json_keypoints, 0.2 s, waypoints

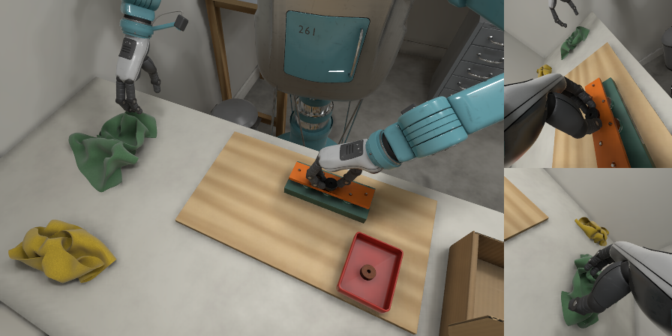R 419 -373 129, -1 -2 -100, 98 -20 -1, 60, tips 15 9 125, 21 84 125, 4 84 126. L 514 80 78, 1 1 -100, -7 100 1, 20, tips 17 -30 124, 23 -65 125, 6 -66 124. Base. Camera 852 28 592, -53 -19 -83, -27 96 -5
{"right": {"points": [420.2, -371.2, 249.2, 379.8, -365.2, 129.5, 458.3, -381.3, 129.0], "thumb": [15.2, 9.0, 124.6], "index": [21.2, 84.0, 125.2], "middle": [3.9, 84.4, 125.6]}, "left": {"points": [513.7, 78.3, 197.7, 513.1, 99.6, 78.0, 515.8, 59.5, 77.5], "thumb": [17.3, -30.2, 123.7], "index": [23.1, -65.2, 124.8], "middle": [6.2, -65.7, 124.4]}, "base": [0.0, 0.0, 0.000]}

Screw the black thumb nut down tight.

{"right": {"points": [420.7, -371.3, 249.0, 379.8, -365.1, 129.3, 459.0, -381.5, 128.7], "thumb": [15.3, 8.1, 124.6], "index": [21.1, 84.7, 125.2], "middle": [3.9, 84.6, 125.6]}, "left": {"points": [516.0, 77.7, 197.9, 520.9, 89.5, 77.9, 511.1, 66.2, 77.9], "thumb": [14.9, -43.1, 119.7], "index": [22.4, -60.5, 123.2], "middle": [6.3, -60.8, 122.7]}, "base": [-0.1, 0.0, 0.000]}
